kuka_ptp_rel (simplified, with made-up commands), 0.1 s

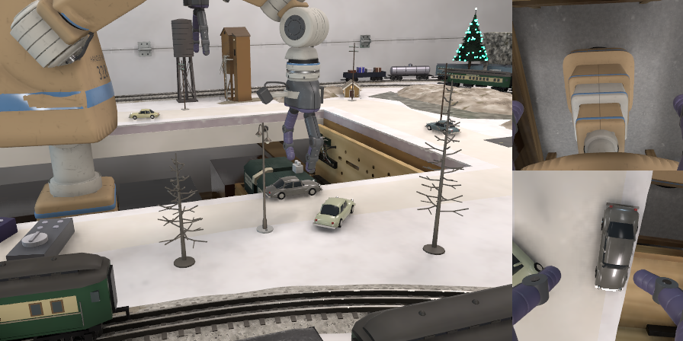R joints -52 146 30 79 -58 37 34, 451 -422 79, -2 2 -100, -9 100 2, 63, tips 0 -40 146, 0 39 147. L joints 156 -16 -128 77 -37 71 -73, 346 -3 269, 0 0 -100, 0 -100 0, 126, tips 0 75 146, 0 -74 147. Torso joints 451. Camera 150 -1171 315, 26 92 -30, 96 -28 -2

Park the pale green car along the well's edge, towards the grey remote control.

R: PTP_REL {A1 0.52, A2 -1.83, A3 -0.82, A4 -3.46, A5 -0.48, A6 1.06, A7 -11.35}
R: GRIP(65.3)
L: PTP_REL {A1 0.19, A2 0.03, A3 0.01, A4 -0.05, A5 -0.02, A6 0.18, A7 -0.03}
SET_torso({t1 -1.1})
